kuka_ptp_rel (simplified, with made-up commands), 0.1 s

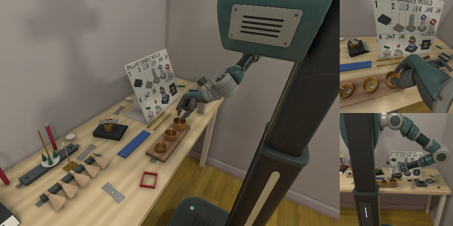R joints -8 61 -71 124 -42 -61 142, 259 -146 81, 26 42 -87, 86 -52 0, 5, tips 15 32 125, 16 61 126, 6 43 73, -10 41 65, -21 39 59. Torso joints 785. Base. Camera 0 478 530, 38 -75 -55, -87 -48 5

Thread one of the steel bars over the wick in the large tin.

PTP_REL {A1 1.35, A2 0.28, A3 -0.18, A4 2.38, A5 2.53, A6 -1.93, A7 -2.31}
GRIP(5.2)
SET_ring({ring_x 0.0, ring_y -1.1, ring_z 0.2})
SET_torso({t1 -0.9})
